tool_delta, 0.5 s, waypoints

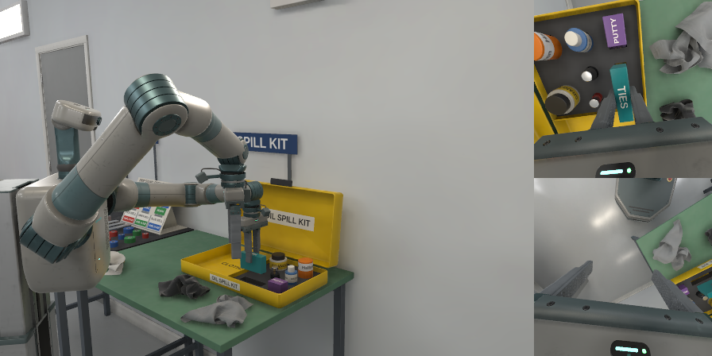R -94 375 1162, 0 100 0, -14 0 99, 128. L -63 568 1608, 0 100 0, -66 0 -75, 29. Base. Camera 697, 0 16 99, 100 1 0

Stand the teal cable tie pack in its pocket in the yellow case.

R500500500 L500500538500500500494 B500500500
